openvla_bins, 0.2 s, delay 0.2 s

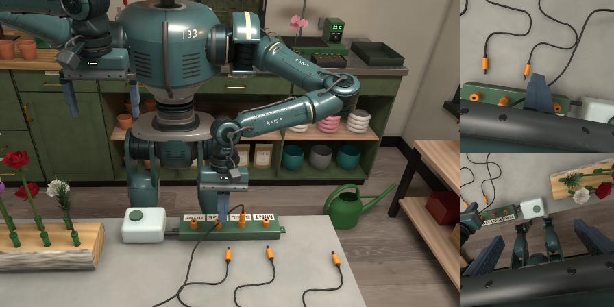R -253 -87 703, -4 83 56, -100 0 -7, 110. L -19 152 839, -4 97 25, -100 -3 -5, 0. Base. Camera 1562, 4 -83 -56

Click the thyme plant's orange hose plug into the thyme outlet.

128 128 128 128 128 128 255 131 140 130 147 132 130 79 128 128 128
